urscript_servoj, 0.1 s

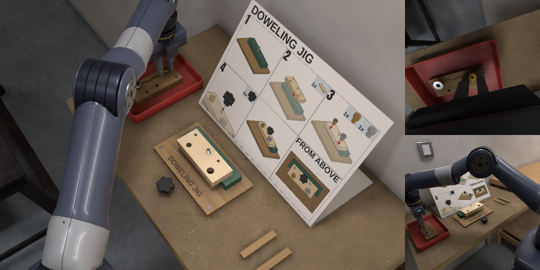R joints -34 61 36 0 82 -49, 589 354 41, 0 0 -100, 99 -13 0, 19. Torso joints 403. Base. Camera 29 -389 1055, 39 42 -82, 73 -68 0
servoj([-0.5878, 1.0714, 0.6298, 0.0053, 1.4384, -0.8496])
rq_move(211)
set_torso([0.403])
set_base([0.000, 0.000, 0.0000])

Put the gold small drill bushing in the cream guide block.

servoj([-0.5878, 1.0610, 0.6050, 0.0053, 1.4735, -0.8493])
rq_move(254)
